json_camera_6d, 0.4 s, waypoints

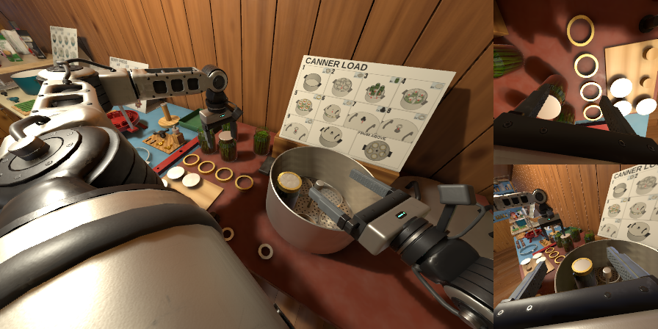R 186 41 338, -43 -50 75, 90 -31 31, 105. L -91 -92 606, 0 70 71, -80 43 -42, 87. Base. Head 49 45. Camera 521, 0 -71 -70
{"right": {"position": [0.186, 0.041, 0.338], "rotation": [-0.077, -0.810, -0.582, 0.901, -0.307, 0.308], "gripper": 0.105}, "left": {"position": [-0.091, -0.092, 0.606], "rotation": [0.603, 0.568, -0.560, -0.798, 0.430, -0.423], "gripper": 0.087}, "base": [0.000, 0.000, 0.000], "head": [0.851, 0.780]}

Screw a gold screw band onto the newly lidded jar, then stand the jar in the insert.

{"right": {"position": [0.186, 0.041, 0.339], "rotation": [-0.077, -0.810, -0.581, 0.901, -0.306, 0.308], "gripper": 0.105}, "left": {"position": [-0.093, -0.003, 0.644], "rotation": [0.273, 0.681, -0.680, -0.962, 0.190, -0.196], "gripper": 0.087}, "base": [0.000, 0.000, 0.000], "head": [0.851, 0.780]}
